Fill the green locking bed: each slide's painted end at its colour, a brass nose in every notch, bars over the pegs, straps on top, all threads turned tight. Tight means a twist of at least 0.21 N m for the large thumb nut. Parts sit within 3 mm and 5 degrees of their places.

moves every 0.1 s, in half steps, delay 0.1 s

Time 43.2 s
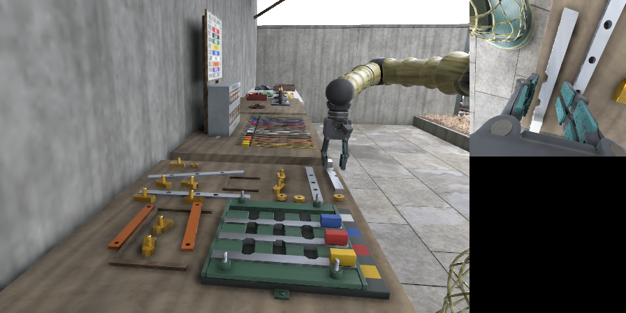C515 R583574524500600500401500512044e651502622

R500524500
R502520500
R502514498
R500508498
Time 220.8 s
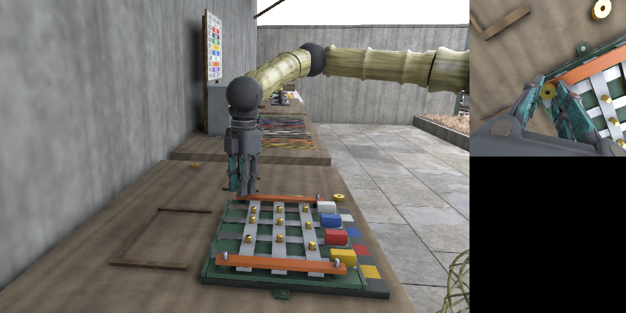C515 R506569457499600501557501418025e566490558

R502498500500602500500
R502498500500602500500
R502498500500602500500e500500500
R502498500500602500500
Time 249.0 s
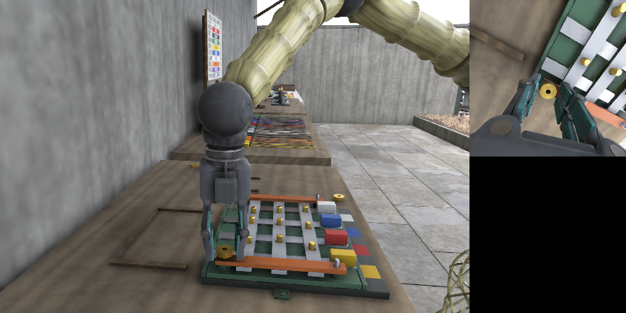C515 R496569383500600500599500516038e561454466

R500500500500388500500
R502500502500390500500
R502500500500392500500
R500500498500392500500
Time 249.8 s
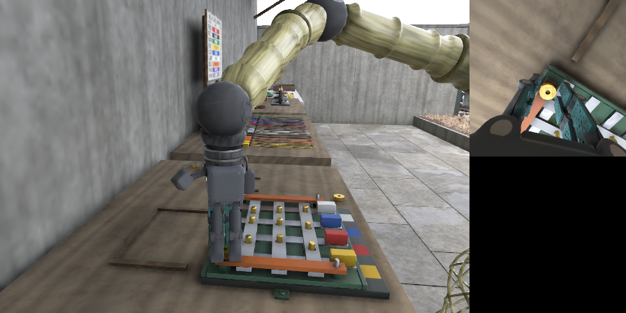C515 R496569383501600500477500597038e554467478

R500500500500392502500
R502502500500394500500
R500500500500396500500e491534517
R500500500500398500500
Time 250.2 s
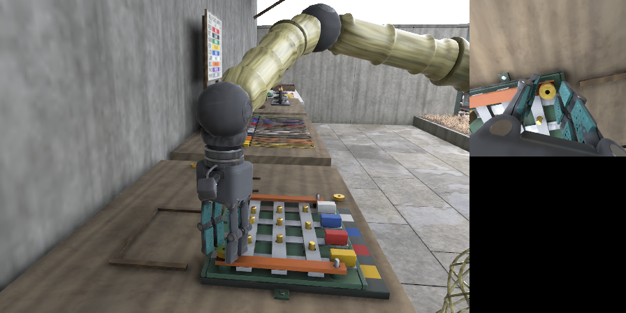C515 R496569383500600500413500550038e552473482

R500500500500398500500
R502500500500398500500
R500500500500398502500
R500500500500398500500
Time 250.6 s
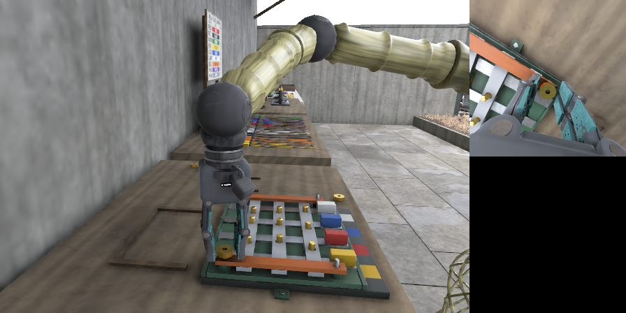C515 R496569383500600500403501475038e551479485

R502500500500398500500
R502500498500398500500
R500500500500398500500
R500500500500398500500
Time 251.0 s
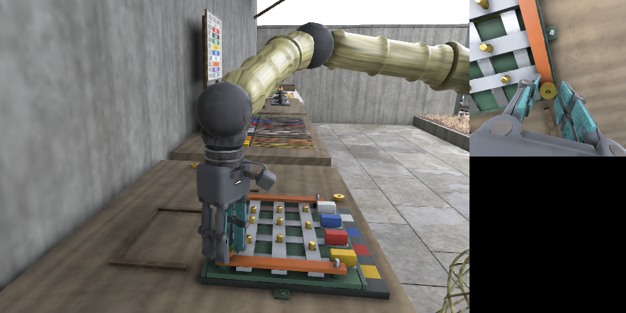C515 R496569383500600500448500415038e550483486

R500500500500398502500
R500500498500396500500
R500500500500396500500
R500500500500398500500e499524512
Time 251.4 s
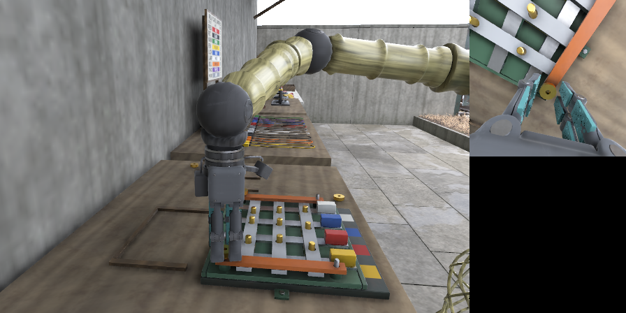C515 R496569383500600500523500403038e550487487

R502500500500412500500
R500500500500450500500
R500498500500484500500
R502500500
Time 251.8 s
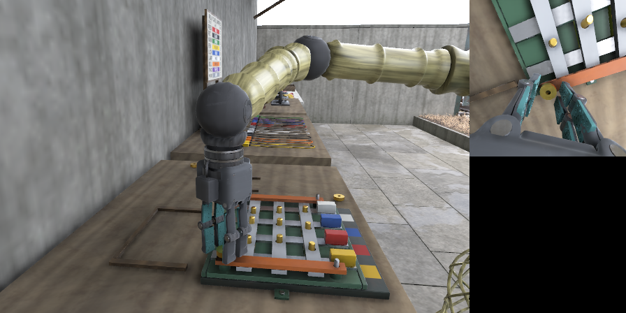C515 R496569383500600500574500433038e549490488

hold
hold
R500500500500512500462
R500500500500528500500
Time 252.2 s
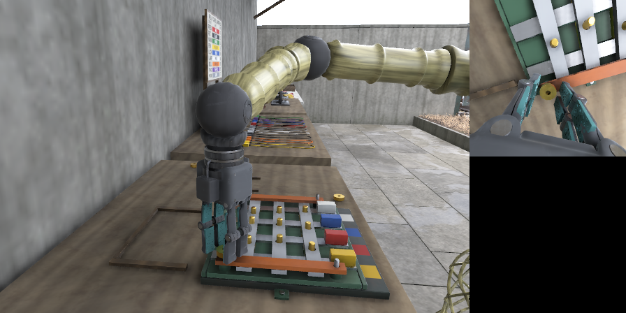C515 R496569383500600500575500434038e549490488

R500500500500558500500e502480494
R500500500500588500500
R500500500500602500500
R500500500500604500500
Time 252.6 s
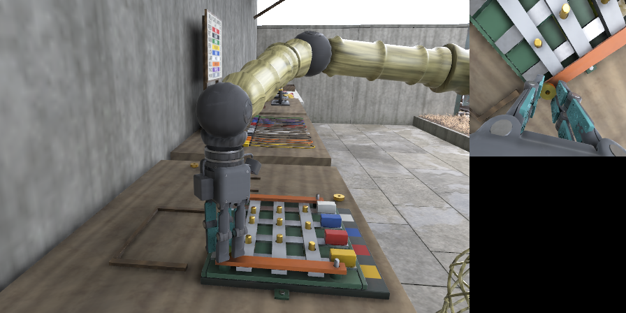C515 R496569383500600500541500409025e550487488

R500500500500604500500
R500500500500604500500
R500500500500604498500
R500500500500604498500
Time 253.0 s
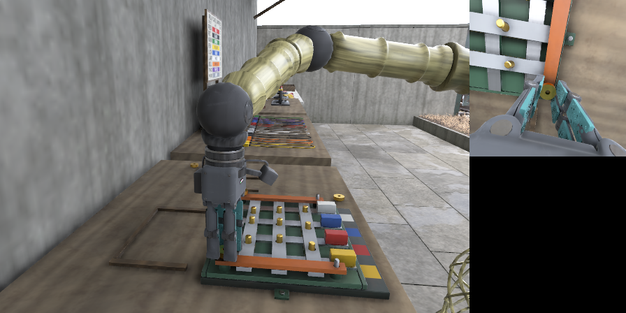C515 R496569383500600500465500406025e550484487

R500500500502604500500
R500500500502606500500
R500500500500604500500e505474490
R500498500500604500500
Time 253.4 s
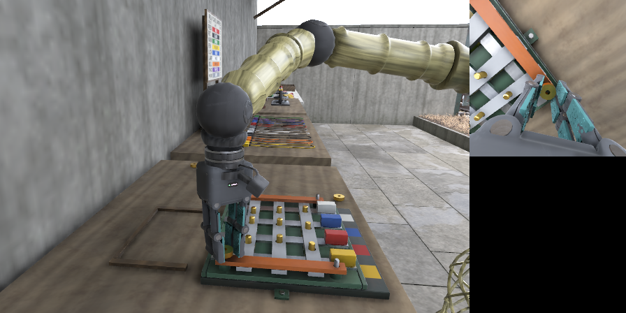C515 R496569383500600500409500459025e551481485

R500498500500604498500
R500498500500604498500
R500498500500604500500
R500498500500604500500
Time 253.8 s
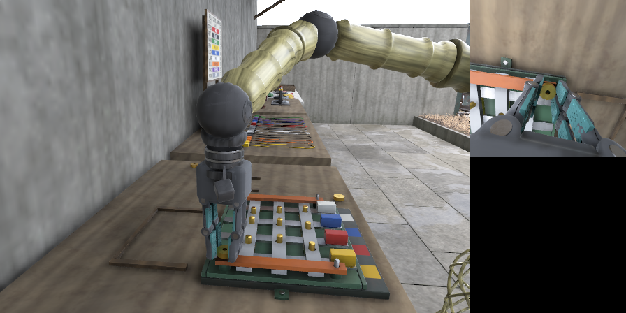C515 R496569383500600500407500536025e552476483

R500498500500604498500
R500498500500604498500
R500498500500604500500
R500498500502604500500e510468479
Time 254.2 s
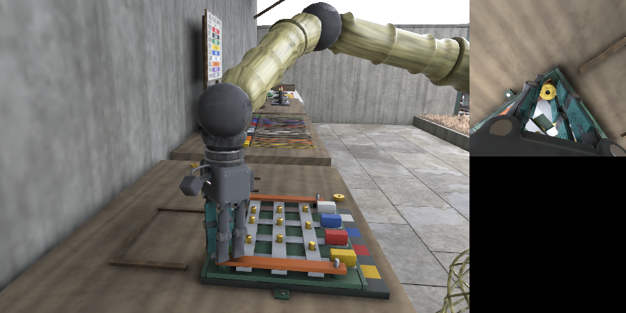C515 R496569383500600499459501591025e553471481

R500498500502604500500
R500498500500606500500
R500498500500606500500
R500498500500608500500
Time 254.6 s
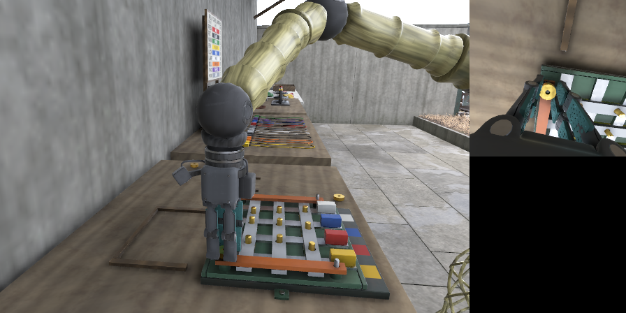C515 R496569383500600499546501589025e556463476

R500498500502610500500e517466468
R500498500502610498500
R500498498500608498500
R500498498500606500500
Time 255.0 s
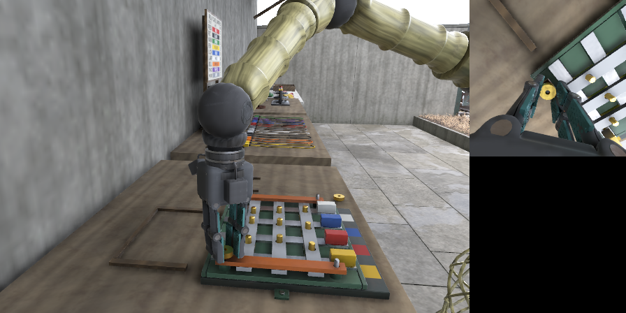C515 R496569383500600499593500537025e558458471

R500498500502576500500
R500498500502534500500
hold
hold
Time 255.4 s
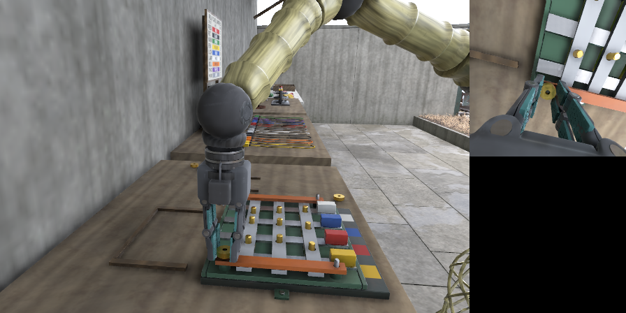C515 R496569383500600500598500483025e561454466

hold
hold
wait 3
R500496500500488500513
R500496500500472500500
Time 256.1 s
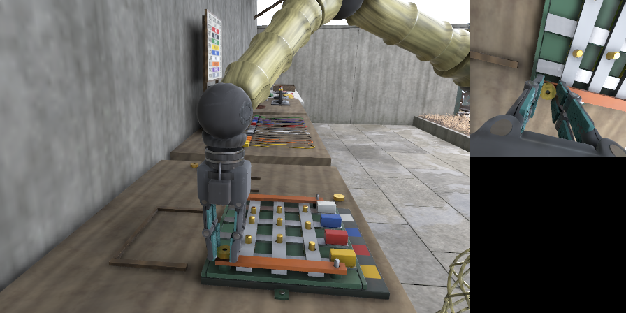C515 R496569383500600500598500482025e561454466

R500498500500438500500
R500502500500406500500e488522523
R500502500500392500500
R500500500500390502500
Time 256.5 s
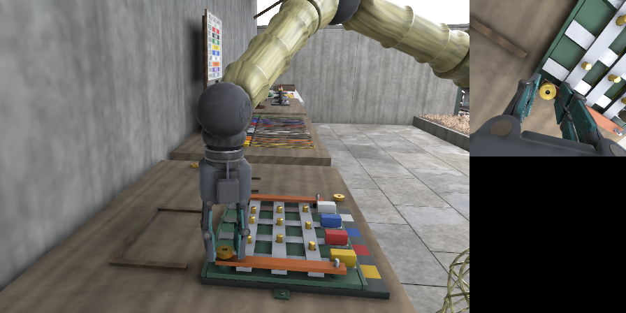C515 R496569383500600500596500526038e559458470

R502500502500392502500
R502500500500394500500e483540534
R500500500500394500500
R498502500500394500500
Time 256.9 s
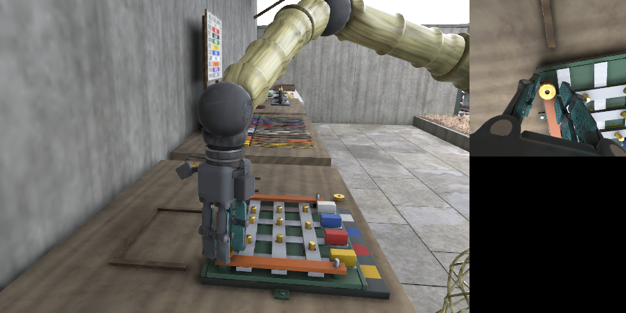C515 R497569383500600500546500589038e555465476

R500500500500396500500
R502500500500396500500
R502500500500394500500
R500500500500394500500
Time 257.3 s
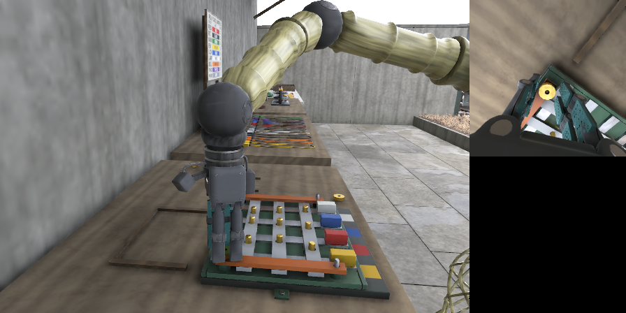C515 R496569383500600500469500595038e553471481

R500500500498396500500
R500500500500396500500
R500500500500394500500
R502500498500394500500
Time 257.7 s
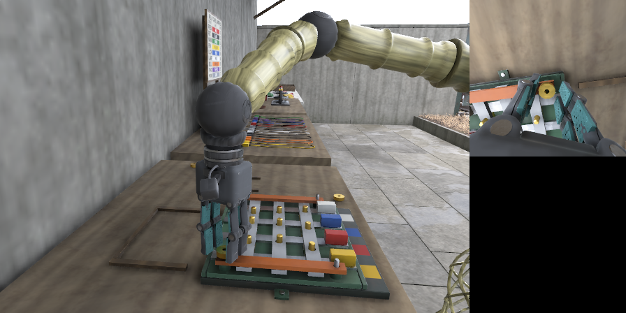C515 R496569383500600500410500545038e551477484

R500500500500396502500
R502500500500396502500
R502500500500394500500
R500500500500394500500
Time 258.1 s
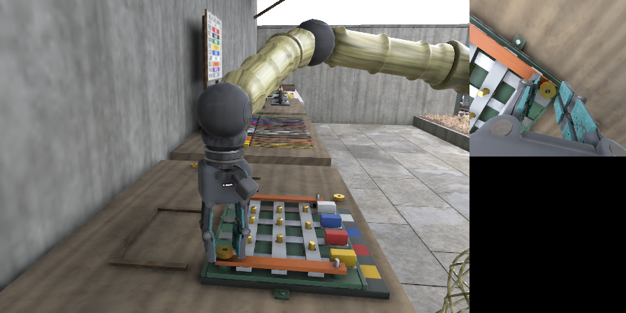C515 R496569383500600500406500467038e551481486

R500500500500398500500
R500500500500400500500
R500500500500400500500
R500500500500398500500
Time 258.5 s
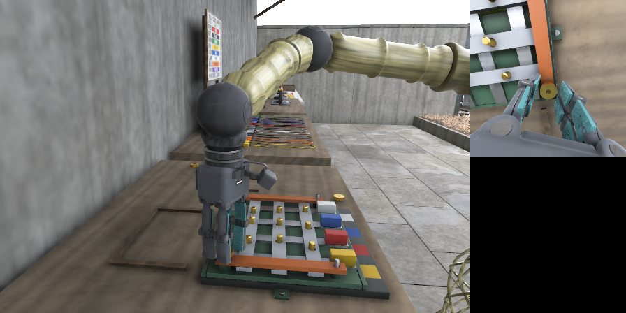C515 R496569383500600500465500406038e550486487

R500500500500398500500
R502500500500400500500
R502500500500400502500
R500500500500400502500e499518508
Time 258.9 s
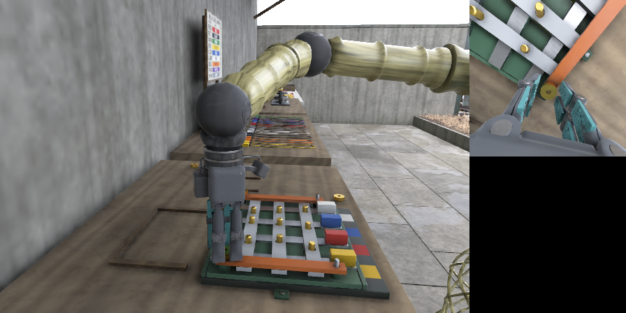C515 R496569383500600500530500405038e550488488

R500498498500412500500
R500500500500450500500
R502500500500484500500
hold
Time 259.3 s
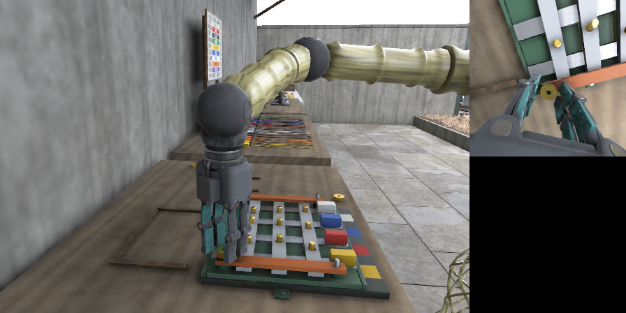C515 R496569383500600500579500438038e549491489

hold
R500500498500512500462
R500500498500528500500
R500500500500558500500
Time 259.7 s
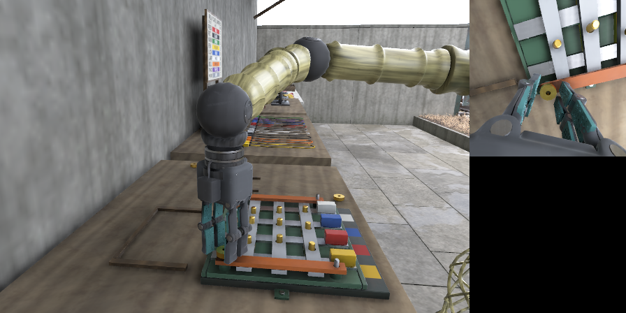C515 R496569383500600500577500436032e549491489

R498500502500586500500e502480496
R498500502500598500500
R498500502500602500500
R498500502500602500500
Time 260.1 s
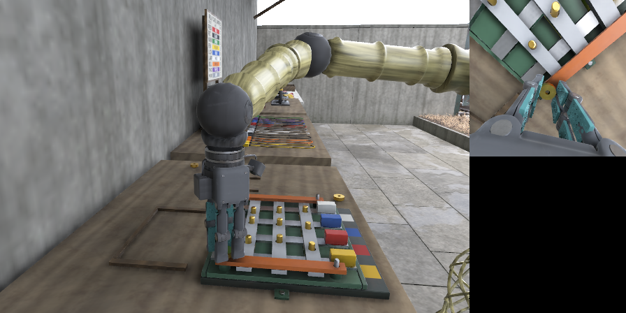C515 R497569383500600500531500405027e550488488

R498500502500602500500
R498500502500602498500
R498500502500602498500
R498500502502602500500
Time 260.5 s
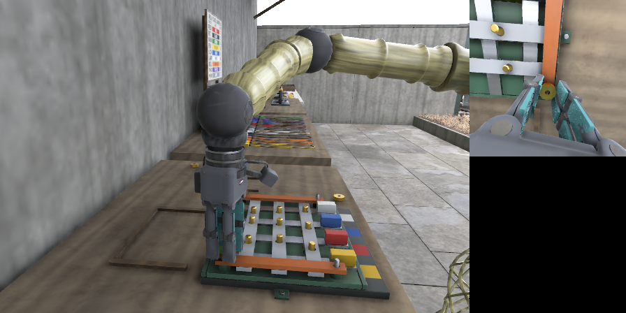C515 R497569383500600500457500410027e550485487

R498500502502604500500
R498500502502606500500
R498500502500606500500
R500500502500606498500e505474492
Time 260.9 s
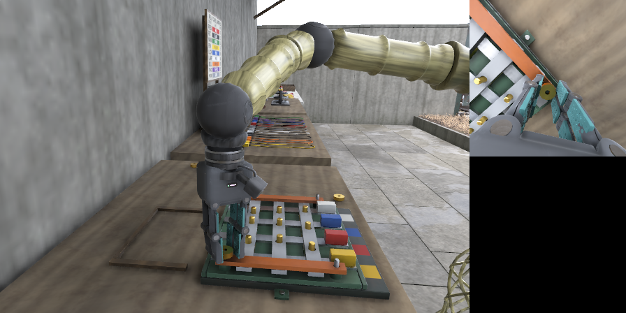C515 R496569383500600500406500465027e550482486

R500500502502608498500
R500498502502608498500
R500498502502606500500
R500498502500606500500
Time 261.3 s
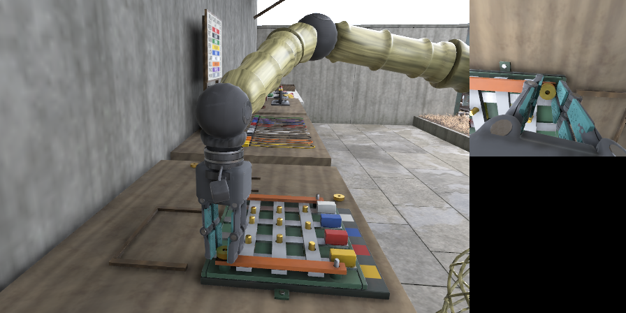C515 R496569383500600500410501543027e552477484

R500498502500606500500
R500498502500606500500
R500498502500604498500
R500498500500604498500
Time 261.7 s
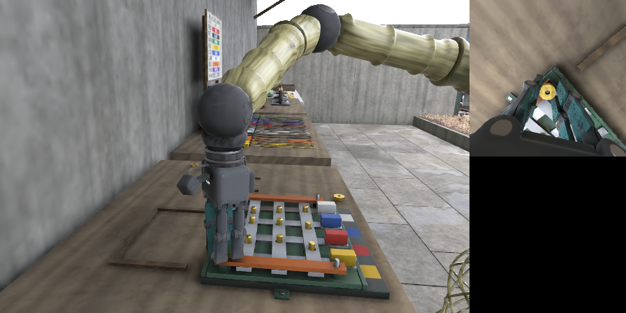C515 R496569383500600499468501595027e553472481

R500498500502606500500
R500498500502606500500
R500498500500606500500
R500498500500606500500e514466475
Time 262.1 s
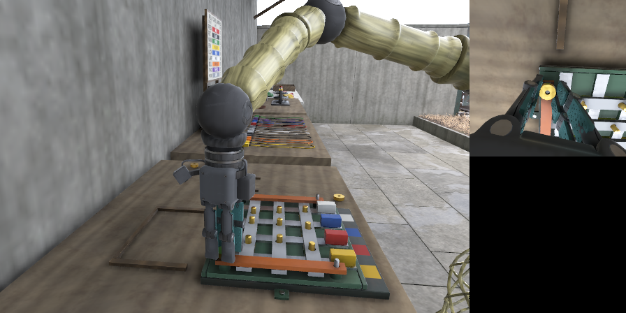C515 R496569383500600499554500584027e555465477

R500498500500608500500
R500498500502610500500
R500498498502610500500e523458458
R500498498500596500500
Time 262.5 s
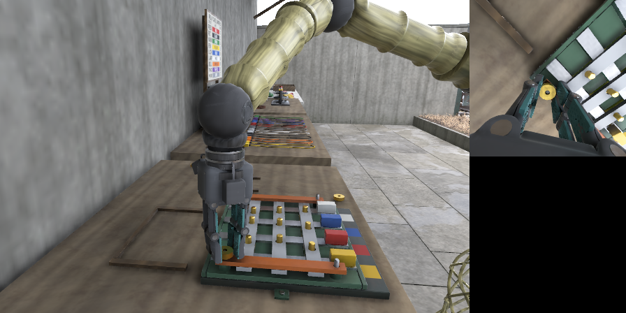C515 R496570383500600500596500528027e557460473

R498498498500556500500
R498498500
hold
hold
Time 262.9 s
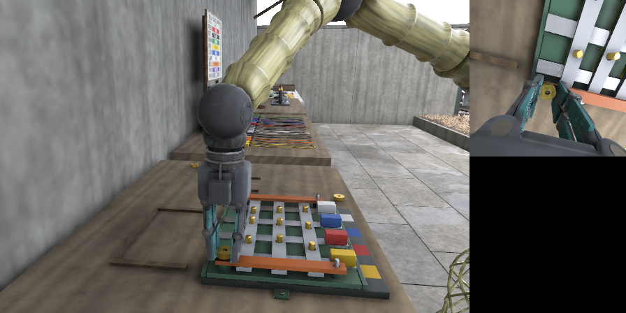C515 R497570383500600500598500483027e560455468

R498498498500488500511
R498498498500472500500
R500500500500438500500
R502500502500408500500
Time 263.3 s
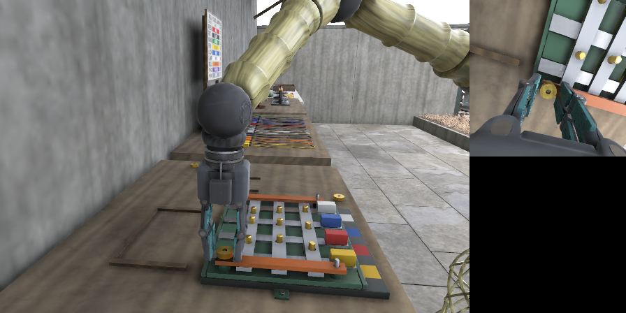C515 R496569383500600500600500492038e560456468

R500500500500394500500e488524525
R500500500500392500500
R502500498500392502500
R500500502500392502500
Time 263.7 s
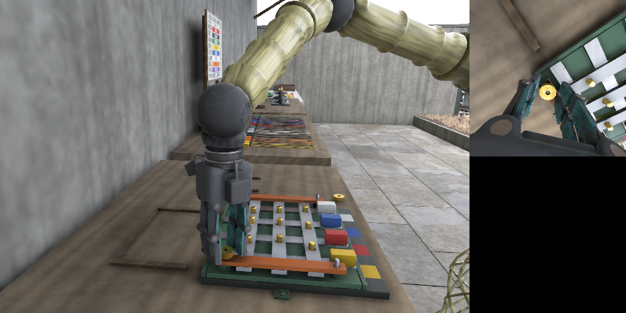C515 R496569383500600500578500562038e557462473

R500500502500392500500
R500500500500392500500
R500502500500394500500
R502500500500396500500
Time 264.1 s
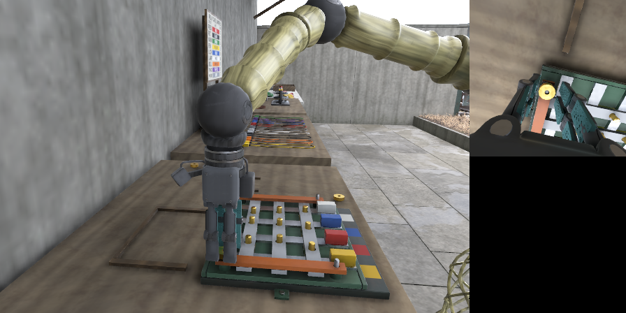C515 R496569383500600500508500600038e554468479

R500500500500398500500e490536521
R500500500500398500500
R500502500500398500500
R502500498500396500500
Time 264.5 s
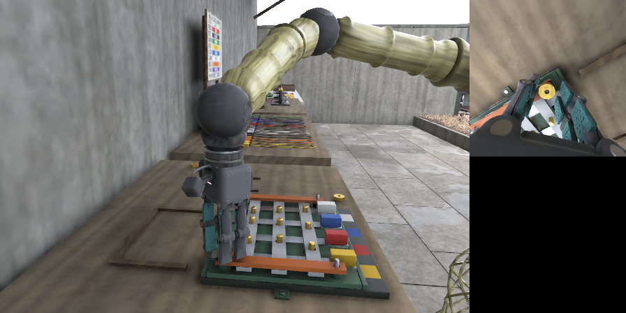C515 R496569383500600500436500577038e552475483

R502500500500396500500
R500500500500398500500
R500500500498398500500
R500500500500398500500
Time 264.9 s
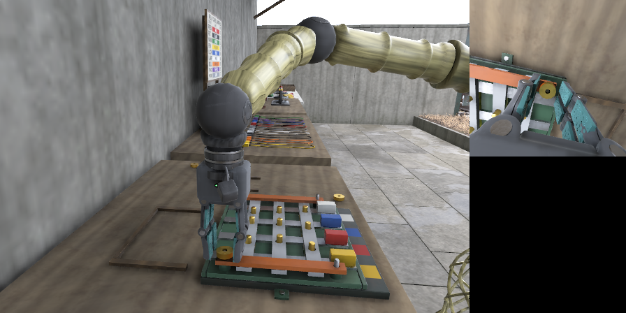C515 R496569383500600500400500509038e551480485

R500498500500398500500
R500500498500396500500
R502500500500396500500
R500500500500416502500
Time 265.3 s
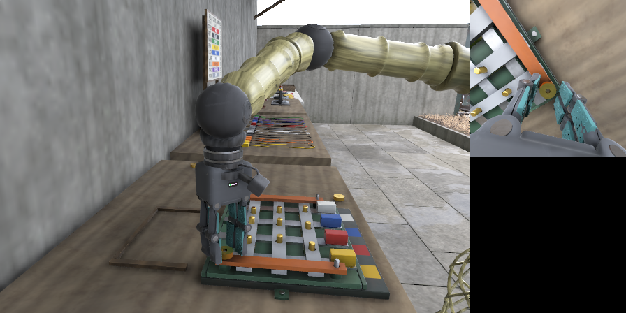C515 R496569383501600500423501437038e550484486

R500500500498458500500
hold
R500500500500500500500
hold
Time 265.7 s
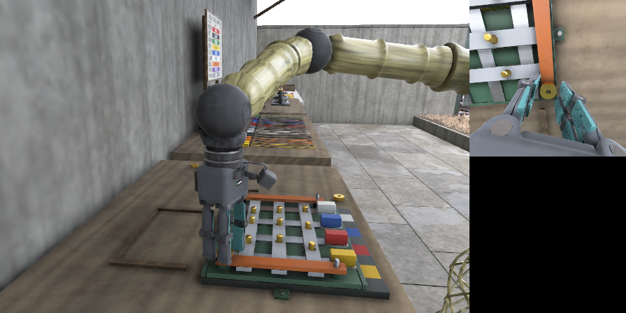C515 R496569383501600500452500412038e550486487

hold
R500500500500512500462
R500500500500528500500
R502498500500558500500
R500498502500586500500
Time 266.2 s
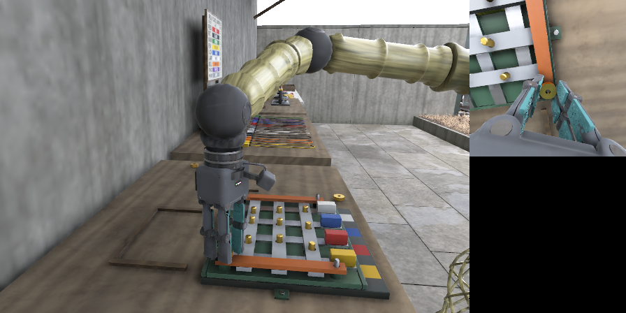C515 R496570383500600500444500417026e550486487

R500498502500600500500
R500498500502602500500
R500498500502602500500
R500498500500602500500
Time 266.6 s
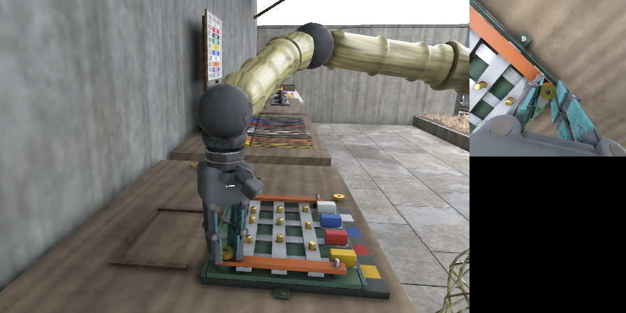C515 R496570383500600500404500473025e550482486

R500498502500602500500
R500498502500602498500e505474490
R498498500500602498500
R498498500500602500500
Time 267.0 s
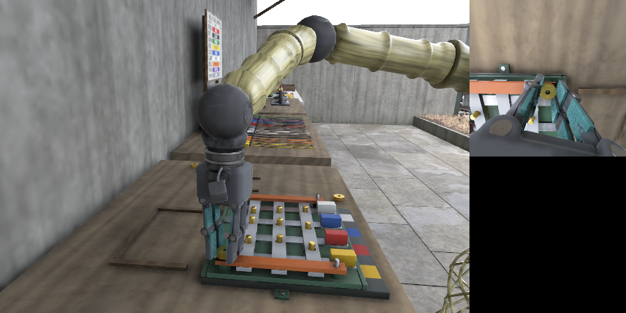C515 R496570383500600500412500548025e551478484

R498498500500604500500
R498498500500604500500
R498498500500606500500
R498498500500608500500
